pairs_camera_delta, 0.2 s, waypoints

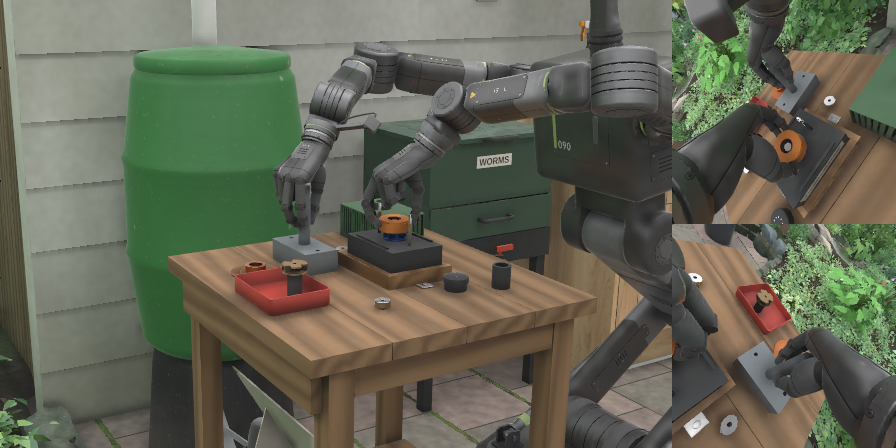R -55 -9 1699, 0 97 26, -57 21 -79, 14, tips 15 32 124, 24 60 125, 6 62 125, -10 40 63, -21 39 57. L 102 -10 1662, 0 97 26, 100 -2 9, 47, tips 15 -15 124, 24 -77 125, 6 -76 125, -10 -43 56, -22 -41 51. Base. Camera 519, 1 -97 -26

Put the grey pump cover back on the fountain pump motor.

R: position x=+0 y=+0 z=+0 grip=-14 thumb thumb_x=+1 thumb_y=+16 thumb_z=-5 index index_x=-1 index_y=-7 index_z=-2 middle middle_x=+0 middle_y=-8 middle_z=-4 ring ring_x=+0 ring_y=+0 ring_z=-2 little little_x=+1 little_y=+0 little_z=-2 | L: position x=+0 y=+6 z=+2 rotation rx=+0.0 ry=+0.0 rz=+0.0 grip=-15 thumb thumb_x=+1 thumb_y=-21 thumb_z=-4 index index_x=-1 index_y=+11 index_z=-2 middle middle_x=-1 middle_y=+10 middle_z=-3 ring ring_x=+0 ring_y=+1 ring_z=+0 little little_x=+0 little_y=+0 little_z=+0 | base forward=+0 left=+0 turn_left=+0.0
